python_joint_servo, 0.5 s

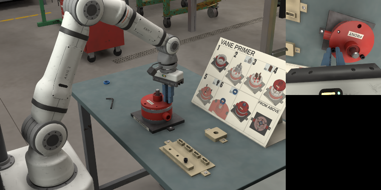R joints -9 22 105 0 54 167, 556 80 953, 0 0 -100, -38 92 0, 12. Torso joints 439. Camera -119 -1048 1632, 40 80 -45, 88 -47 -4
arm.servo_j([-0.160, 0.381, 1.830, -0.001, 0.935, 2.911])
arm.gripper.move(0.012)
torso.move(0.439)

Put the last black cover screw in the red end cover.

arm.servo_j([-0.160, 0.382, 1.830, -0.001, 0.935, 2.911])
arm.gripper.move(0.027)
